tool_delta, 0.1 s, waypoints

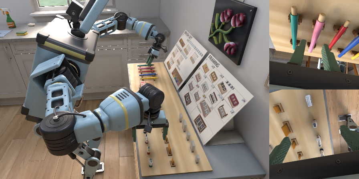R 46 602 556, -1 100 1, -100 -1 -7, 110. L 85 644 1321, -41 91 -6, 9 -3 -100, 36. Base. Camera 1559, -1 55 83, 100 2 0

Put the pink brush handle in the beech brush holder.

R499500499500500500500 L502500505503500499500 B500500500
